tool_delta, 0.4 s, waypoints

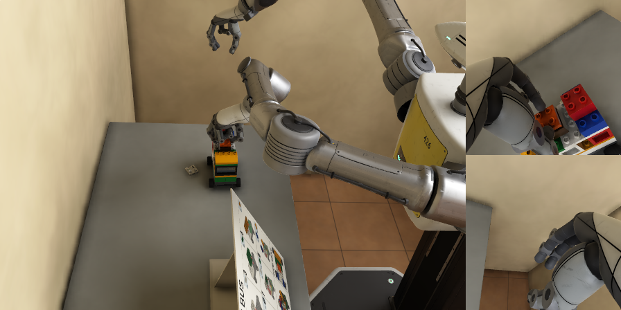R 16 789 1395, 0 100 0, -90 0 44, 37, tips 14 24 134, 26 77 135, 7 77 135, -11 43 71. L 31 941 1123, -3 100 4, 99 2 12, 13, tips 16 -30 123, 19 -71 124, 7 -49 67, -12 -46 60. Base. Camera 1076, 4 66 75, 100 -6 0

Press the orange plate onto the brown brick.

R500500500500500500499t500500500i500500500m500501500r500500500 L500501503500500499487t501491498i501508497m500500500r500500500 B500500500
